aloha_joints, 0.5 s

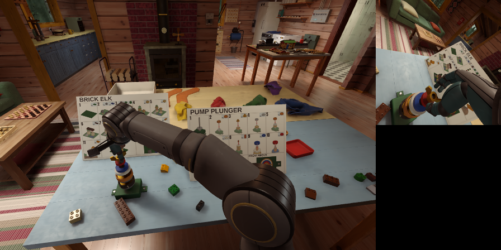R joints -5 17 47 79 -26 54 22, 437 345 972, 1 1 -100, 83 55 1, 35, tips 13 16 104, 20 64 105, 5 64 105. Torso joints 366. Base. Head -5 34. Camera 28 152 1357, 83 -7 -56, -9 -100 0
[-0.096, 0.296, 0.822, 1.382, -0.447, 0.937, 0.392, 0.44, 0.013, 0.016, 0.104, 0.020, 0.064, 0.105, 0.005, 0.064, 0.105, 0.366, 0.000, 0.000, 0.000, -0.086, 0.594]

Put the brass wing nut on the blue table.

[-0.095, 0.286, 0.824, 1.394, -0.442, 0.935, 0.397, 0.33, 0.013, 0.020, 0.104, 0.020, 0.058, 0.105, 0.005, 0.058, 0.105, 0.366, 0.000, 0.000, 0.000, -0.084, 0.593]
